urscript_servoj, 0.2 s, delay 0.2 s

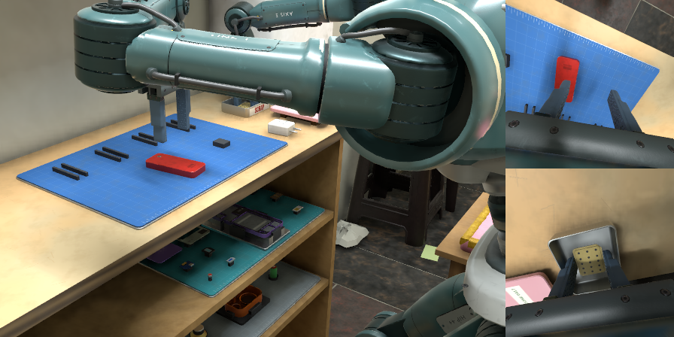R joints 89 25 -104 42 -85 81 -71, 627 -301 17, 0 -10 -100, 100 -4 0, 41. L joints 96 29 -93 90 95 -90 69, 491 107 108, 0 0 -100, -13 99 0, 59. Torso joints 310. Base. Camera -154 793 458, 52 -75 -41, -82 -57 1
servoj([1.5514, 0.4413, -1.8162, 0.7339, -1.4848, 1.4197, -1.2327]) # right
rq_move(161) # right
servoj([1.6749, 0.5016, -1.6186, 1.5745, 1.6639, -1.5726, 1.2019]) # left
rq_move(118) # left
set_torso([0.310])
set_base([0.000, 0.000, 0.0000])

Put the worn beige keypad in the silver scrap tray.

servoj([1.5703, 0.4477, -1.8139, 0.7477, -1.4838, 1.4371, -1.2275]) # right
rq_move(126) # right
servoj([1.6754, 0.5026, -1.6182, 1.5762, 1.6640, -1.5726, 1.2026]) # left
set_base([0.000, 0.000, -0.0001])
